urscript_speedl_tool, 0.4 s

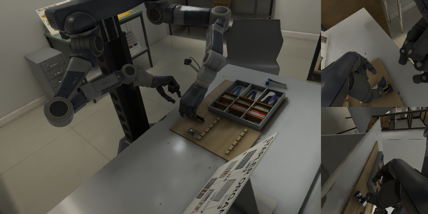R -21 566 783, 55 71 -45, 67 -5 74, 14, tips 15 26 124, 15 68 125, 6 43 74, -10 40 66, -21 39 60. L 20 594 711, -15 98 16, 71 -1 71, 21, tips 15 -22 124, 15 -72 126, 7 -45 69, -10 -41 62, -22 -40 55. Base. Camera 1397, -10 61 79, 99 16 0

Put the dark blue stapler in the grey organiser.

speedl(in_tool([0.000, 0.000, 0.000, 0.00, 0.00, 0.00]), a=5) # right
rq_move(217) # right
set_thumb([0.000, 0.000, 0.000]) # right
set_index([0.000, 0.000, 0.000]) # right
set_middle([0.000, 0.000, 0.000]) # right
set_ring([0.000, 0.000, 0.000]) # right
set_little([0.000, 0.000, 0.000]) # right
speedl(in_tool([-0.003, -0.022, -0.012, 0.01, -0.04, -0.03]), a=5) # left
rq_move(198) # left
set_thumb([0.000, 0.000, 0.000]) # left
set_index([0.000, 0.000, 0.000]) # left
set_middle([-0.002, 0.004, 0.008]) # left
set_ring([0.000, 0.001, 0.005]) # left
set_little([-0.001, 0.000, 0.003]) # left
set_base([0.000, 0.000, 0.000])
